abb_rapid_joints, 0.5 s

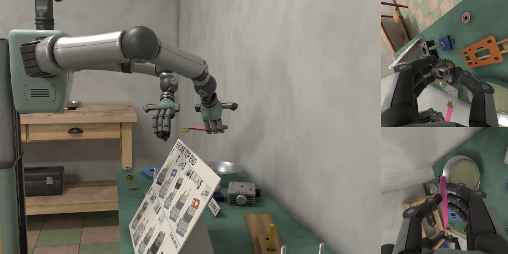R joints 101 39 -112 93 -29 11 -100, 669 -55 242, 33 62 -71, -19 -69 -69, 7, tips 0 -13 143, 23 12 146, 0 12 146, -23 11 146. L joints 84 40 -90 105 -54 21 45, 475 2 209, -18 -65 -74, 35 67 -66, 44, tips 0 29 145, 23 -24 146, 0 -33 147, -23 -25 145. Torso joints 779. Base. Camera 281 -1614 512, 18 97 -17, 98 -18 1
T_ROB_R: MoveAbsJ [100.7,39.1,-112.0,93.2,-29.2,11.0,-100.0], vmax, fine, tool0;
T_ROB_R: g_MoveTo 6.8;
T_ROB_R: Set_thumb [0.0,-12.9,143.4];
T_ROB_R: Set_index [23.0,11.8,145.7];
T_ROB_R: Set_middle [0.0,11.6,145.7];
T_ROB_R: Set_ring [-23.0,11.2,145.7];
T_ROB_L: MoveAbsJ [84.3,40.3,-90.4,105.4,-53.9,21.2,45.4], vmax, fine, tool0;
T_ROB_L: g_MoveTo 43.6;
T_ROB_L: Set_thumb [0.0,28.6,144.8];
T_ROB_L: Set_index [23.0,-23.6,145.7];
T_ROB_L: Set_middle [0.0,-32.7,146.7];
T_ROB_L: Set_ring [-23.0,-25.1,145.4];
Set_torso [779.2];
Set_base [0.0,0.0,0.0];

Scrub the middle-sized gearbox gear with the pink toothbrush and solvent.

T_ROB_R: MoveAbsJ [99.5,43.4,-111.1,101.2,-28.2,8.5,-98.6], vmax, fine, tool0;
T_ROB_R: g_MoveTo 0.0;
T_ROB_R: Set_thumb [0.0,19.2,123.3];
T_ROB_R: Set_index [23.0,-10.1,134.7];
T_ROB_R: Set_middle [0.0,-10.3,134.7];
T_ROB_R: Set_ring [-23.0,-9.6,135.0];
T_ROB_L: MoveAbsJ [83.5,40.1,-89.6,105.5,-53.3,21.5,47.9], vmax, fine, tool0;
T_ROB_L: g_MoveTo 28.9;
T_ROB_L: Set_thumb [0.0,12.1,140.4];
T_ROB_L: Set_index [23.0,-20.8,145.2];
T_ROB_L: Set_middle [0.0,-15.2,142.7];
T_ROB_L: Set_ring [-23.0,-18.6,143.7];
Set_base [-0.1,-0.1,0.0];
